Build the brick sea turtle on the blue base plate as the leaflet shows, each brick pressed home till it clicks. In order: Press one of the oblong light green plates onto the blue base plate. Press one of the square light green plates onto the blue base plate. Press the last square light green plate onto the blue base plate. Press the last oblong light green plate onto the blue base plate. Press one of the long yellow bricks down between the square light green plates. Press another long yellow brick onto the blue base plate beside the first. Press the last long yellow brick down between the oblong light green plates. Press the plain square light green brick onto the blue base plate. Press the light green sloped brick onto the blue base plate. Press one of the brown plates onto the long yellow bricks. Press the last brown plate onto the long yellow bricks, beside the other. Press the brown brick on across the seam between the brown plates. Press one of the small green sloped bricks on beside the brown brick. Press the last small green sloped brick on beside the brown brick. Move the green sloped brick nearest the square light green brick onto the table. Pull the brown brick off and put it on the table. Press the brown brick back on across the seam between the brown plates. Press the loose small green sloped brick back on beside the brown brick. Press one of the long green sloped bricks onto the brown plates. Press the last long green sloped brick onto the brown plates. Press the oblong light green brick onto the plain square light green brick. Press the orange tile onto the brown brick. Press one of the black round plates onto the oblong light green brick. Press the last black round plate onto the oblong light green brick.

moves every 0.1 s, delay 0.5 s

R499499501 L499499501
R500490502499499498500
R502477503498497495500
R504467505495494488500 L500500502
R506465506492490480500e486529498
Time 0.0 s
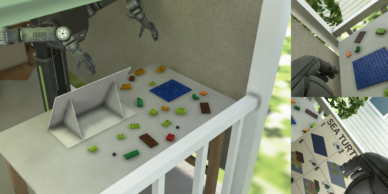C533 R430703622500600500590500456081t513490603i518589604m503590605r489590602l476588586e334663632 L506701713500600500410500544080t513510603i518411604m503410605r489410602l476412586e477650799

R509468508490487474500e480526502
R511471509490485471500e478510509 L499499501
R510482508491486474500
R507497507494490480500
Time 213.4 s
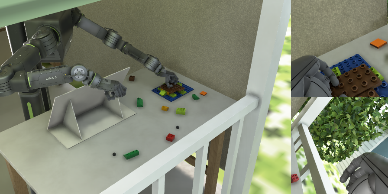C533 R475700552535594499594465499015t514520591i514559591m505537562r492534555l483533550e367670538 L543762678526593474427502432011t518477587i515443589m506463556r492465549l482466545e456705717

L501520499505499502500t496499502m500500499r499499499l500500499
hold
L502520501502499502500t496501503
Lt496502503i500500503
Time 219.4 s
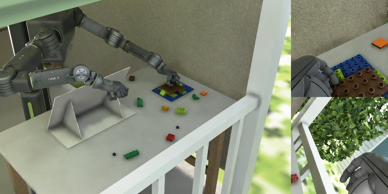C533 R477700552534594499594466499015t514520591i514559591m505537562r492534555l483533550e366670538 L545760681523592470426497433020t514484590i514437591m506463561r492466553l482467549e456705722

L499504502
L498505501
L498505501
L499506500
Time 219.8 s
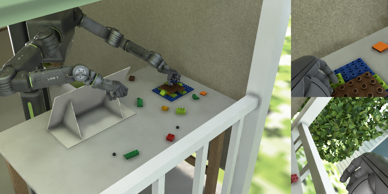C533 R476700552534594499594466499015t514520591i514559591m505537562r492534555l483533550e366670538 L546759680524593472427499432023t513485590i513436592m506463563r492466555l482467550e457704720

L499508501t499500501
L499510501
L500512501t499501502
L500513501
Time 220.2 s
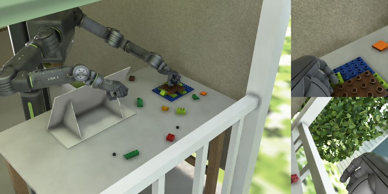C533 R476700552534594499594466499015t514520591i514559591m505537562r492534555l483533550e366670538 L546761680525593472427499432022t514485590i513437592m506463563r492466555l482467550e457705719

L501516501
L501518501t498502503
L501520501t497503503i500499500
L501522501t497504504
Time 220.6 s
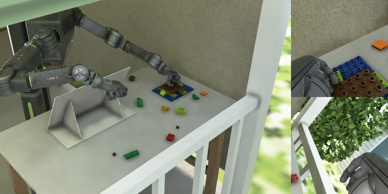C533 R476700552534594499594466499015t514520591i514559591m505537562r492534555l483533550e366670538 L546761680525593472427499432020t515484589i513437592m506463563r492466555l482467550e457705718

Lt496504505
L502522502t495505505
Lt494506505i499500501
Li499500502
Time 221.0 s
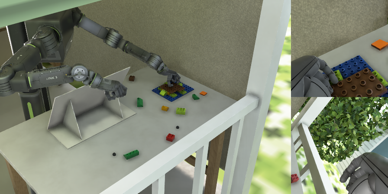C533 R475700552534594499594466499015t514520591i514559591m505537562r492534555l483533550e366670538 L546761680525592471426499432020t515483589i514437591m506463563r492466555l482467550e456705718

Lt493507506
Lt493507506
L501515501501499501500t492508506
L500505502500500501500t491509506i499498502
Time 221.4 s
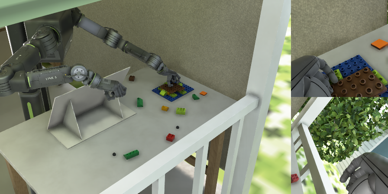C533 R475700552535594499594465499015t514520591i514559591m505537562r492534555l483533550e367670538 L546761680525592470426499433019t516482588i514437590m506463563r492466555l482467550e456705717

L499500502t491511506i499496502
L499498501t492512505e499499507
L494489501t494511503i499498499e500497512
L489478503501502500500t497507501i500500499
L488476504t499504500
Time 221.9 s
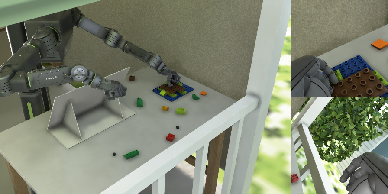C533 R476700552534594499594466499015t514520591i514559591m505537562r492534555l483533550e367670538 L546761680524592470426498433020t513483590i514437591m506463563r492466555l482467550e456705719

L492484505501502500500t505495498
Lt506493497
Lt505493497
hold
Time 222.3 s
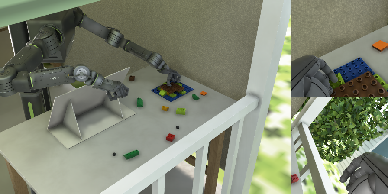C533 R477700552534594499594466499015t514520591i514559591m505537562r492534555l483533550e366670538 L545758680524592470426497433033t507494594i513434592m506463563r492466555l482467550e456705724

L499499500
Lt501500501i500499502m500500501
Lt502505508i501493509m499498513
Lt501512512i502484512m498485531
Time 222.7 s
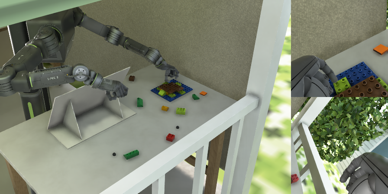C533 R477700552534594499594466499015t514520591i514559591m505537562r492534555l483533550e366670538 L543754681523593471425498434027t512489592i513434592m506463563r492466555l482467550e456704727

Lt500520511i505481509m499459539
Lt501518505i505486504m501451528
Lt499511500i505494500m502466511
Lt499505499i503498500m501481501
hold
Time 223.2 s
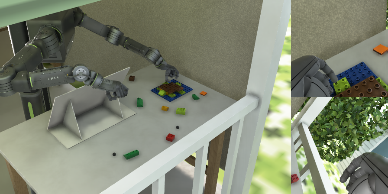C533 R476700552534594499594466499015t514520591i514559591m505537562r492534555l483533550e366670538 L543754681523593471425498434031t514490596i513429598m505463570r492466555l482467550e456704727

Lt499501500
L498499502500501500500t499494501i500504501m500502500
L484496508502506501500t500488501i500510501m500508500
L465492516504514502500t500487501i500514501m500512500
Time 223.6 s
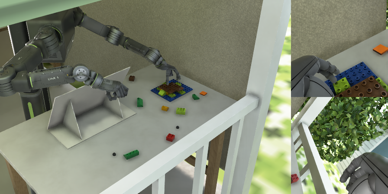C533 R477700552534594499594466499015t514520591i514559591m505537562r492534555l483533550e366670538 L543754681523593471425498434080t514509604i519412604m505416605r492466555l482467550e456704727

L450492523506520503500i500512500m500512500e479502558
L445496526508524504500i500511500m500512500e477497559
L446501525509525505500t500498499i500504500m500505500e477493554
L448502523510526505500t500497498i500504500m500505500
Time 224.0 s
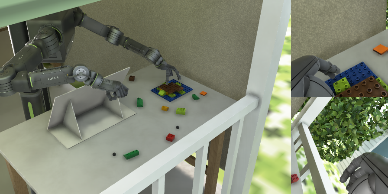C533 R477700552534594499594466499015t514520591i514559591m505537562r492534555l483533550e366670538 L543754681523593471424498435080t513509604i520413605m505412605r492466555l482467550e456704729

L449503522510527504500t500502500i500501500m500501500
L449503522511527503500t500497500i500505499m500505499
L448503523511527502500t500497500i500501500m500502500
L447503524511526502500t500497500
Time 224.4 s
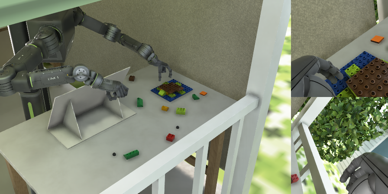C533 R476700552534594499594466499015t514520591i514559591m505537562r492534555l483533550e366670538 L526751689513596474411500454055t513496606i520429606m505427605r492466555l482467550e448704749

L445504524510525501500t500497499e471480538
L443505524509523500500t500498500i500501500m500501500
L450508521507519500500t499500500i500499500m501500500
L461511517505513500500t500499500
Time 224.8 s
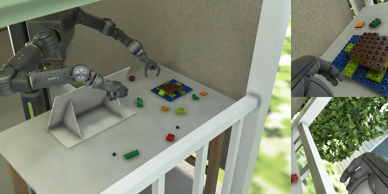C533 R477700552534594500594466499015t514520591i514559591m505537562r492534555l483533550e366670538 L508752697503599484401501485050t513495605i520433605m505431605r492466555l482467550e439701764

L477510510503508501500i500499500
L488506505
Lt500499500m499500500
L499500501500500500500
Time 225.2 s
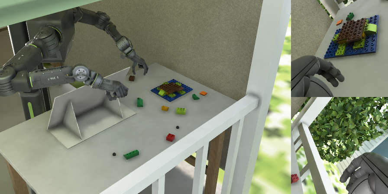C533 R477700552534594499594466499015t514520591i514559591m505537562r492534555l483533550e366670538 L489754705501600496401501514046t513491604i520432605m505432605r492466555l482467550e428694777

hold
hold
hold
hold
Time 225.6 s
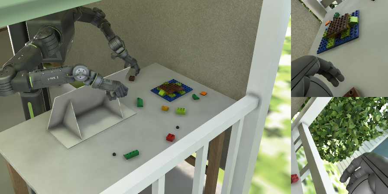C533 R477700552534594499594466499015t514520591i514559591m505537562r492534555l483533550e366670538 L481757709500600500403500523046t513490604i520431605m506431605r492466555l482467550e424693780

L499500500
L500500499
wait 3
L500509503
L500518504500499500500
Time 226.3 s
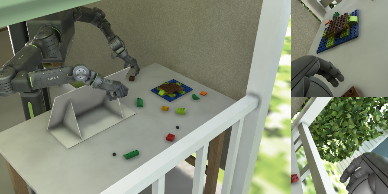C533 R477700552534594499594466499015t514520591i514559591m505537562r492534555l483533550e366670538 L481757709500600500403500523046t513490604i520431605m505431605r492466555l482467550e424693780

L500521503
L500516502
hold
L499503501
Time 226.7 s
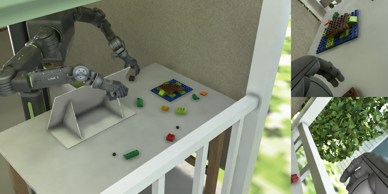C533 R477700552534594499594466499015t514520591i514559591m505537562r492534555l483533550e366670538 L482758709500600500403500523046t513490604i520431605m505431605r492466555l482467550e424694779

hold
hold
L499500500t500497500i500503500m500503500
Lt500495500i500505500m500505500
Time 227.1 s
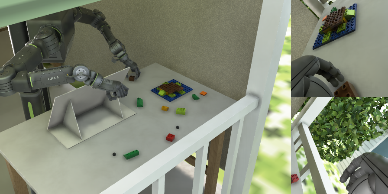C533 R477700552534594499594466499015t514520591i514559591m505537562r492534555l483533550e366670538 L482764709500600500403500522046t513490604i520431605m505431605r492466555l482467550e424696778

Li500505500m500505500
Lt500496500i500505500m500505500
Lt500496500i500505500m500505500
Lt500496500i500505500m500505500
Lt500496500i500506500m500505500
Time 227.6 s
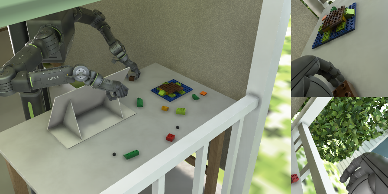C533 R477700552534594499594466499015t514520591i514559591m505537562r492534555l483533550e366670538 L482764709500600500403500522043t513489605i520433605m505433605r492466555l482467550e424696778

Lt500496500i500506500m500505500
Lt500495499i500503499m500502499
Lt501483496i499507498m500507497r500500499l500500499
Lt502472491i498511496m500511495r500500497l501500498
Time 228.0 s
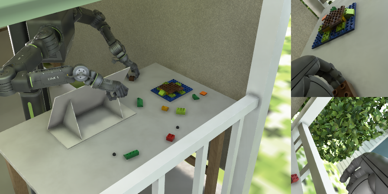C533 R477700552534594499594466499015t514520591i514559591m505537562r492534555l483533550e366670538 L482764709500600500403500522030t513483605i520440605m505440605r492466555l482467550e424696778

Lt503470489i498514495m500513494
Lt503470489i498515495m499515494l501500498
Lr500500498l500500498
Lr500500498
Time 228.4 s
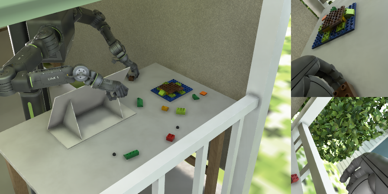C533 R477700552534594499594466499015t514520591i514559591m505537562r492534555l483533550e366670538 L482764709500600500403500522027t513482605i520442605m505442605r492466555l482467550e424696778

Lr500500498l500500498
hold
Lr500500498l500499498
L500497500
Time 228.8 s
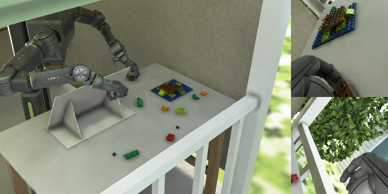C533 R477700552534594499594466499015t514520591i514559591m505537562r492534555l483533550e366670538 L482764709500600500403500522025t513481604i520442605m505442605r492466552l483467547e424696778

L502483499500502500500
L507469497500506500500r499499499l500499499
L521465488500514500500
L536471479500521500500e530485489
L547482472500527500500
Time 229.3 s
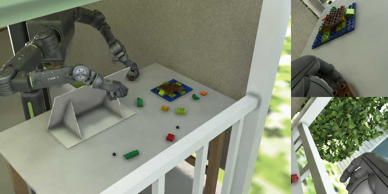C533 R477700552534594499594466499015t514520591i514559591m505537562r492534555l483533550e366670538 L482764709500600500403500522025t513481604i519442605m504443605r492467549l482466544e424696778

L551490470499530500500r500499499l500500499
L553495469499530500500
L555496468499528499500
L560495466499521499500
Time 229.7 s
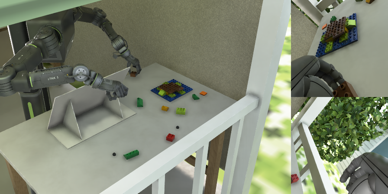C533 R476700552534594499594466499015t514520591i514559591m505537562r492534555l483533550e366670538 L487755707500600500405500532025t513481604i519442605m504443605r491466548l482465544e426693779

L563496464500513499500
L565497462500506499500
L563499463
L551504470
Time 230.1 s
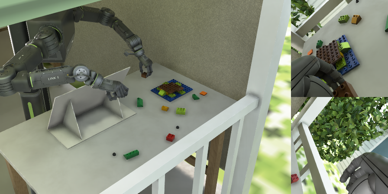C533 R477700552534594499594466499015t514520591i514559591m505537562r492534555l483533550e366670538 L505752696498600500423499564025t513481604i519442605m504443605r491465547l482465543e440689770

L535507479
L519508489
L508505496
hold
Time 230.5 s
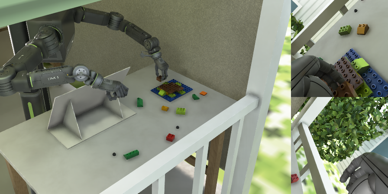C533 R477700552534594499594466499015t514520591i514559591m505537562r492534555l483533550e366670538 L530751682498600500434499575025t513481604i519442605m504443605r491465547l482465543e459689743

L500501501500500499500
hold
hold
hold
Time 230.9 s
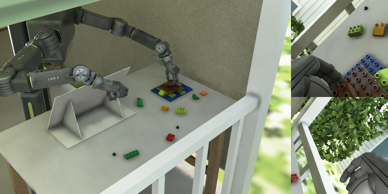C533 R477700552534594499594466499015t514520591i514559591m505537562r492534555l483533550e366670538 L540753676499600500434499575025t513481604i519442605m504443605r491465547l482465543e463690729

hold
hold
L498499501
hold
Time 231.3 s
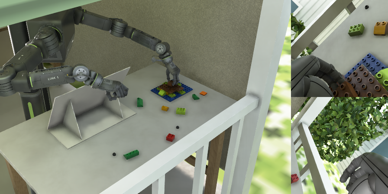C533 R477700552534594499594466499015t514520591i514559591m505537562r492534555l483533550e366670538 L541753676500600500434500575025t513481604i519442605m504443605r491465547l482465543e463691727

L498499502t502471489m501514495r500499499
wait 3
L495499500500498499500
L492500500501497499500
L492501501
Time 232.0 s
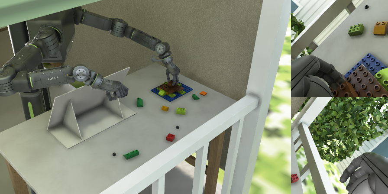C533 R477700552534594499594466499015t514520591i514559591m505537562r492534555l483533550e366670538 L540753676500600500434500575025t512481604i519442605m506442605r491464547l482465543e463691728

L495502501
L498503501
L499503501
L499503501
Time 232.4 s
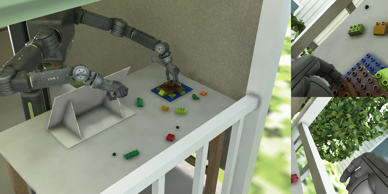C533 R477700552534594499594466499015t514520591i514559591m505537562r492534555l483533550e366670538 L539753676500600501433500574025t512481604i520442605m506442605r492464547l482465543e462691730

L499502501
hold
L498500501
hold
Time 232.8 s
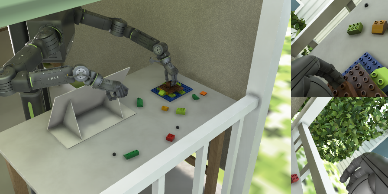C533 R477700552534594499594466499015t514520591i514559591m505537562r492534555l483533550e366670538 L539754676500600501432499574025t512481604i520442605m506442605r492464547l482465543e462691731

L498500500
L499500499t504471489m498515494
L500500500
L500501501
L499502502
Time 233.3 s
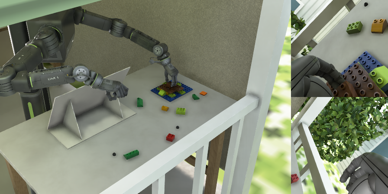C533 R477700552534594499594466499015t514520591i514559591m505537562r492534555l483533550e366670538 L538755676500600501432499574025t512480604i520442605m506442605r492464547l482465543e462692730

L498503501
L498505501
L499507501
L499508502
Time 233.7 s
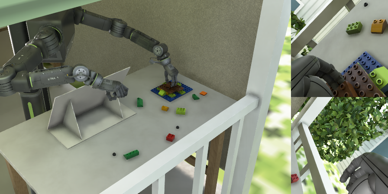C533 R476700552534594499594466499015t514520591i514559591m505537562r492534555l483533550e366670538 L539755676500600501432499574025t513481604i519442605m504442605r492464547l482465543e462692730

L499508502
hold
hold
L498501501t503477493i499511497m500511496e501497501
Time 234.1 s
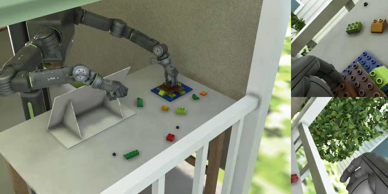C533 R476700552534594499594466499015t514520591i514559591m505537562r492534555l483533550e366670538 L539756676501600501432500574025t512481604i519442605m504442605r492464547l482465543e462692729

L498498501500500500500t501492498i500504499m500504499
L499498501t500501500i500499500m500499500
L499498501t500501500i500499500m500499500
Lt500501500i500498500m500498500
L498497501t500501500i500498500m500498500
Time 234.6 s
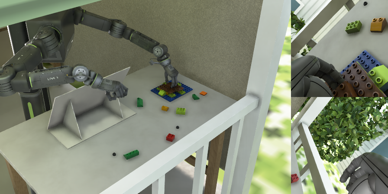C533 R476700552534594499594466499015t514520591i514559591m505537562r492534555l483533550e366670538 L539757676501600501432500574025t512481604i519443605m504443605r492464547l482465543e462693729

Lt500505500i500495500m500495500r500501501l500500501
L498494501t500504500l501502502
L492482501t500502500i500498500m501497500r500500504l500501503
L482471501t501501500i500497500m501497500r500501503l501502504
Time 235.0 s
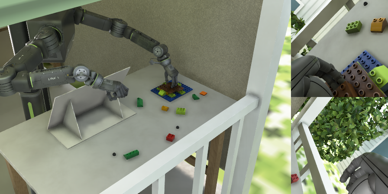C533 R477700552534594499594466499015t514520591i514559591m505537562r492534555l483533550e366670538 L539756676501600501432500574030t512483604i520441605m504441605r492464547l482465543e462692730

L459474501t501503500i500496500m501496500r500501506l500501505
L437486501499501500500i500496500m500496500
L422498500499502501500r500500504e479497551
L417504500t500501500m500499500r500500502
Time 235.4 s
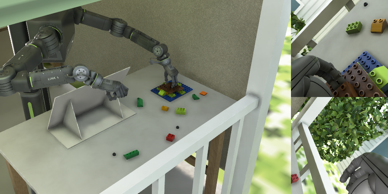C533 R477700552534594499594466499015t514520591i514559591m505537562r492534555l483533550e366670538 L538755676501600501432500574037t512487604i520437605m504437605r492465547l482466543e462691730

L417507499499502502500l501499501
L417508500
L417508500499502501500
L417509500500502501500
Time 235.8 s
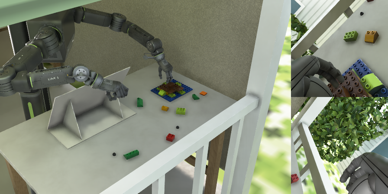C533 R477700552534594500594466499015t514520591i514559591m505537562r492534555l483533550e366670538 L527748675502600501432500574043t513489604i520433605m505432605r492466553l482468549e459688744

L417509500500502501500e475516518
L420510499
L434513500
L453514500500501502500
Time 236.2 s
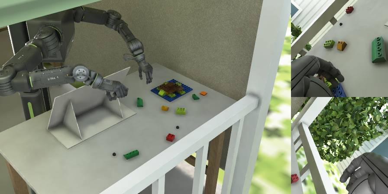C533 R477700552534594500594466499015t514520591i514559591m505537562r492534555l483533550e366670538 L495750675501600500434501575045t513490604i520432605m505432605r492466555l482467550e448691761

L474511500
L488506500
hold
hold
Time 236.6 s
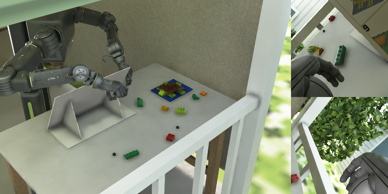C533 R476700552534594499594466499015t514520591i514559591m505537562r492534555l483533550e366670538 L466753675501600500435501576045t513490604i520432605m505432605r492466555l482467550e439698767

L499499501
L499501501
L499510502499501499500
L499520502499502499500
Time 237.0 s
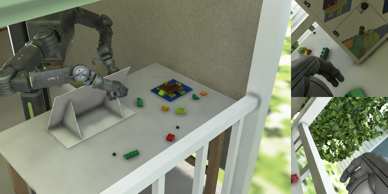C533 R477700552534594499594466499015t514520591i514559591m505537562r492534555l483533550e366670538 L457757674500600500436500577045t513490604i520432605m505432605r492466555l482467550e436701767

L499522501
L499517501500501500500
hold
hold
hold
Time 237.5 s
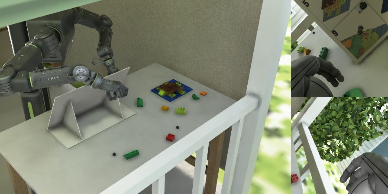C533 R477700552534594499594466499015t514520591i514559591m505537562r492534555l483533550e366670538 L457759674500600500436500577045t513490604i520432605m505432605r492466555l482467550e435702767

Lt500497500i500503500m500503500
Lt500495500i500505500m500505500
Lt500495500m500505500
Lt500495500i500505500m500505500
